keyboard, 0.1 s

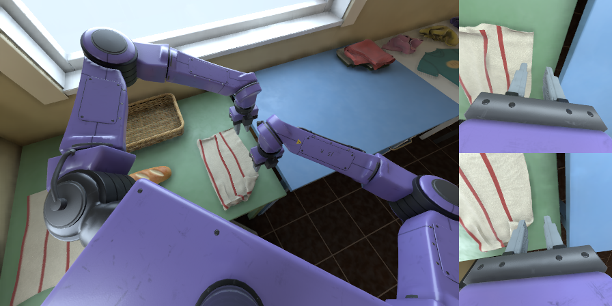R 116 572 253, 0 100 0, 93 0 36, 32. L 51 572 417, 0 100 0, 93 0 36, 32. Base. Head 26 62. Camera 1425, 0 88 47, 100 0 0

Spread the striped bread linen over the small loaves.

R> a6 s4 e1
